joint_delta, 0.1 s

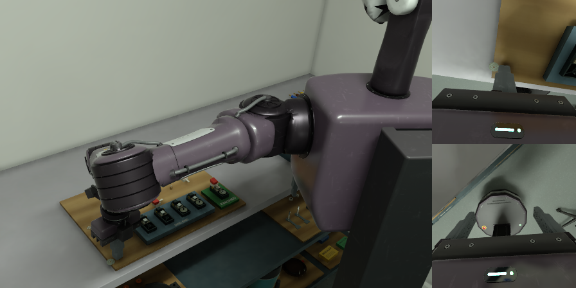R joints -4 2 -29 115 0 -110 29, 370 -58 41, 0 0 -100, 0 -100 0, 110. L joints 87 125 -117 116 -62 -11 -65, 167 516 27, 0 0 -100, 60 -80 0, 0. Torso joints 745. Base. Camera -682 472 888, 83 -17 -53, -15 -99 8

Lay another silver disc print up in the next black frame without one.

R500500500501500499500500 L528516495489477498669527 B500500500
